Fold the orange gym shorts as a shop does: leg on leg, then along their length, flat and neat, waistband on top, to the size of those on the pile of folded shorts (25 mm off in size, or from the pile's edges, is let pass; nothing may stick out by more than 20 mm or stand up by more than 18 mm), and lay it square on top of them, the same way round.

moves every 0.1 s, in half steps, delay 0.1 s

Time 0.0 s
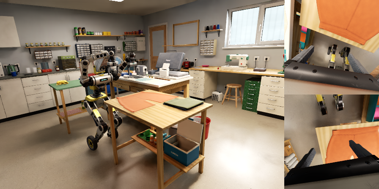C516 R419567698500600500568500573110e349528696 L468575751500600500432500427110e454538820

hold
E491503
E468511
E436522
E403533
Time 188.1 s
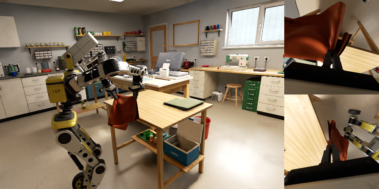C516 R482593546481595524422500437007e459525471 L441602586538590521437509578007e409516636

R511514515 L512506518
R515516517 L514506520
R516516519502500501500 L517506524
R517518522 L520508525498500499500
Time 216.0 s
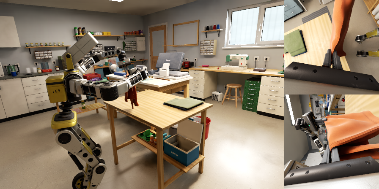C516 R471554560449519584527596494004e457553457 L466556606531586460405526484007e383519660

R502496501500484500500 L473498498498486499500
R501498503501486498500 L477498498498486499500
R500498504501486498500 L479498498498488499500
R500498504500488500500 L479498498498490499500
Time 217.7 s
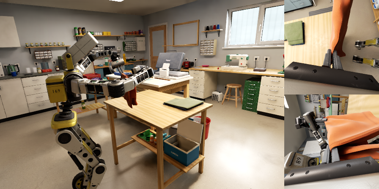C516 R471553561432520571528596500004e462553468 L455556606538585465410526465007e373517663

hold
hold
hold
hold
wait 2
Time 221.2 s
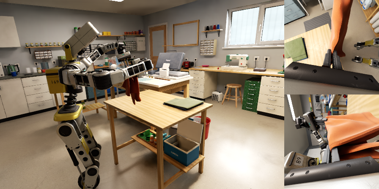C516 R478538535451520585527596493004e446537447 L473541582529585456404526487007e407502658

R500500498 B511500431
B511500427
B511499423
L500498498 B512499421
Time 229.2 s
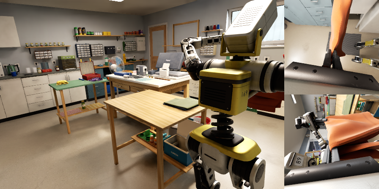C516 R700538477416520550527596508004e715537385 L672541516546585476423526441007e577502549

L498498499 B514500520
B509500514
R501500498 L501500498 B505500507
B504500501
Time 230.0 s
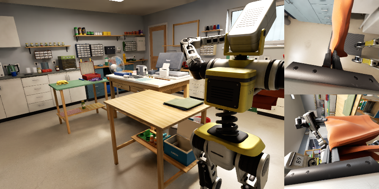C516 R706538488414520546527596509004e727537397 L677540526548585479426526438007e581502555

B545500500
B552500500
B557500500
B561500500
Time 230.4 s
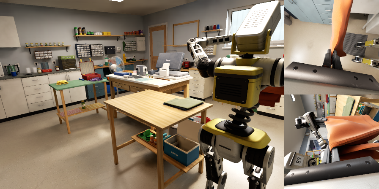C516 R724538502414520546527596509004e744537411 L695541540548585479426526438007e599502569

B565500500
B567500500
B568500500
B567500500
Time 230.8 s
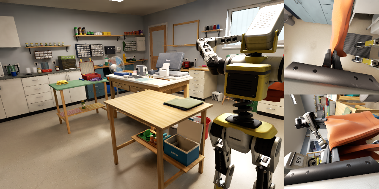C516 R747538521414520546527596509004e767537430 L718541559547585478426526438007e622502588

B565500500
B562500500
B558500500
B553500500
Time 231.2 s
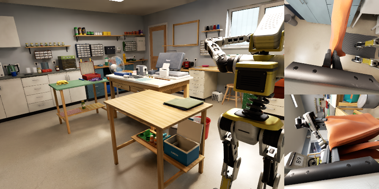C516 R768538539414520546527596509004e788537448 L739541577547585478426526438007e643502606

B547500500
B539500500
B530500500
B522500500
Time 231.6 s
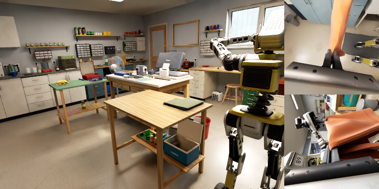C516 R782538550414520546527596509004e802537459 L753541588547585478426525438007e657502617

B513500500
hold
B501500504
B501500510
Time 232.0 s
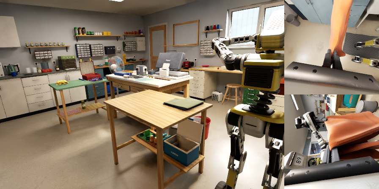C516 R785538553413520546527596509004e805537462 L755541590548585479426526438007e659502619

B503500517
B505500523
R499500502 L499498502 B506500529
B506500535
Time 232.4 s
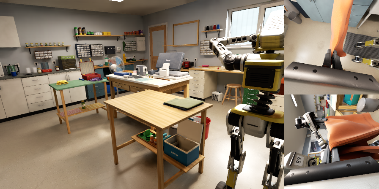C516 R782538561411520540526596511004e809537471 L750541596549585482430526433007e653502618

B507500540
B508500546
B509500551
R498498501 L498500501 B510501556
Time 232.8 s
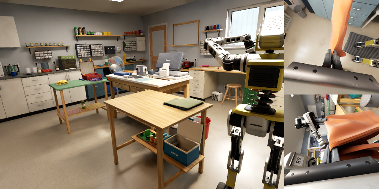C516 R776538576406520527524596514004e814537491 L739540606551585489441526424007e639502615

R498498501 B511501561
B512501565
B512501568
B512501572
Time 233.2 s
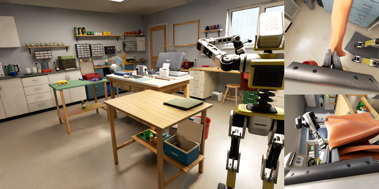C516 R762538596402520508521596519004e817537520 L721541619552585499457526414007e621502607

B513501575
B514501578
B514501580
B514501581
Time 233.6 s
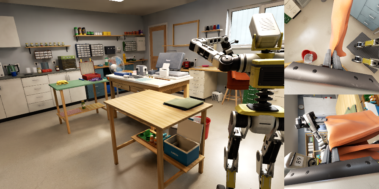C516 R742538616403520484516596523004e813537556 L696541628551585512479526406007e602502593

L498498499 B514501582
B514501583
B514501583
B515501583
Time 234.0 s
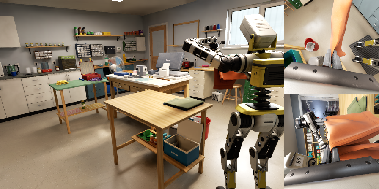C516 R715538631410520460510596526004e800537591 L668540631546585524503526403007e586502573

B515501582
L500500500 B514501581
B513501579
B513501577
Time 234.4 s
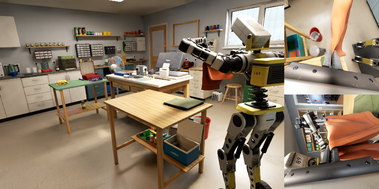C516 R686538639423520439503596528004e778537621 L640541627539585535527526407007e576502551

B513501575
B513501572
B512501568
B511500563
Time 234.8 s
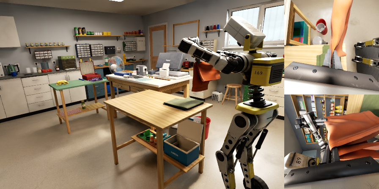C516 R660538640439520423496596528004e753537643 L617541618530585543547526416007e571502529

B510500559
B510500555
B509501550
L500500500 B508501545
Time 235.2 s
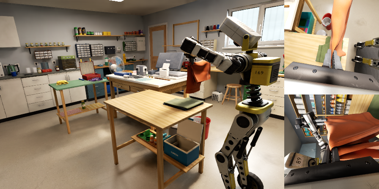C516 R640538636453520414492596527004e731537655 L602541608522585547561526425007e571502512

B507500539
B506500533
R503500503 B504500527
L501498501 B503500521
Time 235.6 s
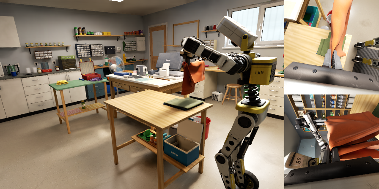C516 R628538633462520410489596526004e717537661 L593541600517585549569526432006e573502502

B503500515
L501500501500502500500 B502500509
R501500501
hold
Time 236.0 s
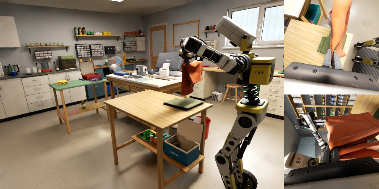C516 R624538631465520409488596525004e713537663 L591541598516585550570526433007e573502499

hold
L500498500
hold
hold
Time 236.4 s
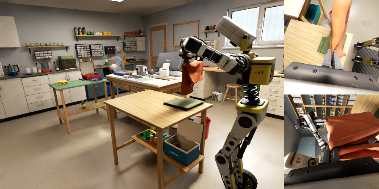C516 R625538631465520409488596525004e713537663 L591541598516585550570526433006e574502499

hold
hold
hold
hold
hold
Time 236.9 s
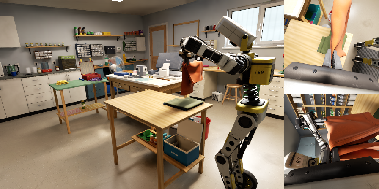C516 R625538631465520409488596525004e713537663 L591540598516585550570526433007e574502499

hold
hold
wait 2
R499500501501500501500 L499498501
R497500503503500503500 L496498504501500501500
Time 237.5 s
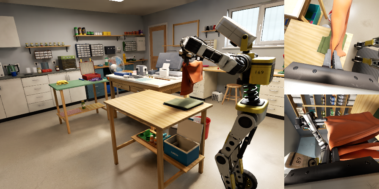C516 R625538631465520409488596526004e713537663 L591540598516585550570526433007e573502499

R496500507504502504500 L493500507503502503500
R494500508506502506500 L493500510503502503500
R491500511508502506500 L490500513503502503500
R490500513510504507500 L487500515504504504500
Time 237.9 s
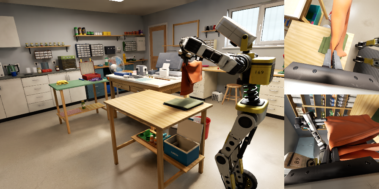C516 R623538633463522410485594529004e712537663 L589541600515585551569528433007e573502501

R488500514511504509500 L484500518507504504500
R487500515511504509500 L483500519507504504500
R484502518513504510500 L481500521506504506500
R483504522514506512500 L478500524507504507500
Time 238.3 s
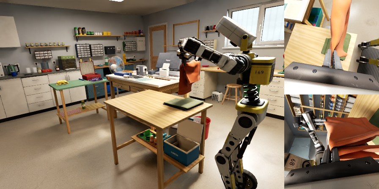C516 R620538636459527413480590538004e710536662 L585541604514583554566533432007e572504503

R481504524515506513500 L477502528507504507500
R480502525517506514500 L475502529507504507500e498502516
R478504526517506514500 L474504531510504507500e498502516
R478504526517506514500 L474504531510504507500e498504516
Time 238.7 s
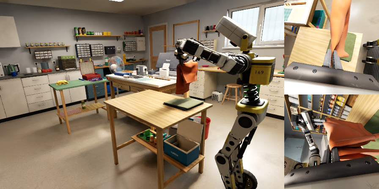C516 R616539642452533418473583549004e709535662 L580541610512581558561540432006e572505507

R478504526517504514500 L474504531508504509500
R477506528518504513500 L473504529508504509500
R477506528518506513500 L473504529510504507500
R478506526515506513500 L474504531510502507500
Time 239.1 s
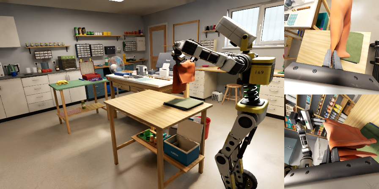C516 R611541648446538425467572560004e706535662 L574542617509577563556548433006e571507511

R480506528515504513500 L474504531508502509500
R477508528515504513500 L474506531507502507500
R477508528515506513500 L474506531508500506500
R477508528515506513500 L475506529510500507500e500504517
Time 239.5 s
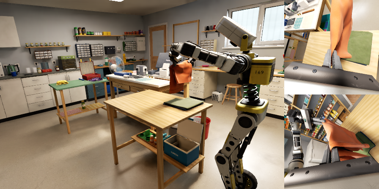C516 R606542654439541432462561570004e703535661 L568544624506574567553554435006e570510516

R477506528517504512500 L475504529510500507500
R477508531517504512500 L474506531510500507500
R475510532517504512500 L472508532510498507500
R474512531515504510500 L474510533508498509500
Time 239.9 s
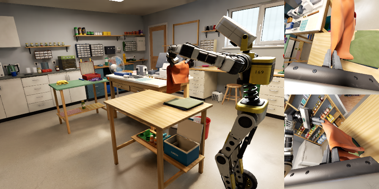C516 R601544660434543439460549578004e699535661 L562546631503569572550562439006e570512520

R475512532515506510500 L472510532507500507500
R475512532517506512500 L472512532508500506500
R477514531515504510500 L472512532510500507500
R475516529514504509500 L474512531510500507500e502514523
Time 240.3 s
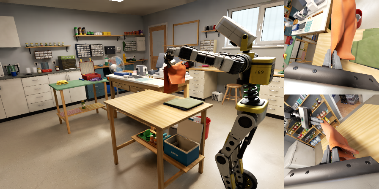C516 R595547667428544446459536584004e694535659 L557548638499565576546567443006e570516526

R477518528514504509500 L475516529508500506500
R478518526514504509500 L477516528508500506500
R481520526514504509500 L478518526508498506500
R481520524513504507500 L480520525506498506500
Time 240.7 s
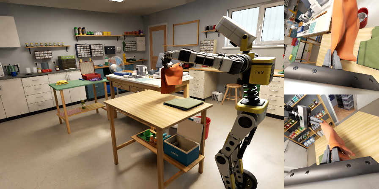C516 R590551673424545453459524588004e689537658 L551552645496560580543573447006e570521531

R484522521511504506500 L483520522506500506500
R487524518510502504500 L484522518506500506500
R488524517507502504500 L486524514
R490524513507502504500 L490524513504500501500
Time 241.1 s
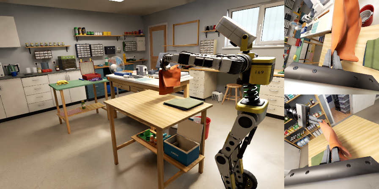C516 R586556678421545458460515590004e685539656 L547557649494557582540576449006e571526535

R491524511506502503500 L491522511504500501500
R493520507506502503500 L491520508503500503500
R496518507 L494516506503500503500
R498514507504500501500 L496514504
